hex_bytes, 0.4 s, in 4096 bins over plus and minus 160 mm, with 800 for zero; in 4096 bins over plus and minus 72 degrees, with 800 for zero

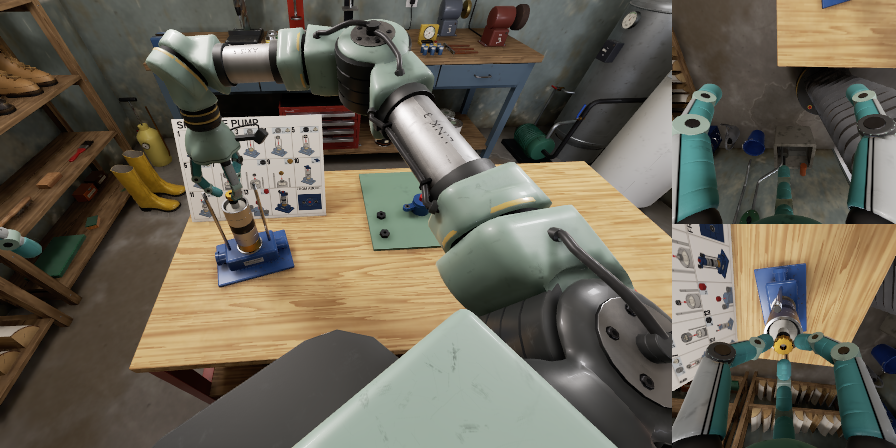R -227 386 446, 0 100 0, -30 0 -95, 29, tips 0 -23 147, 20 11 146, -19 11 147. L -411 245 136, 0 100 0, 82 0 57, 142, tips 0 82 147, 71 -41 147, -71 -41 147. Base. Head -35 48. Camera 640, 0 74 67, 100 0 0

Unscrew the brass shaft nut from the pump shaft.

8028088028057FDD95CB4800800800800800800800800800800800800800800800000800800800800800800800800800800800800800800
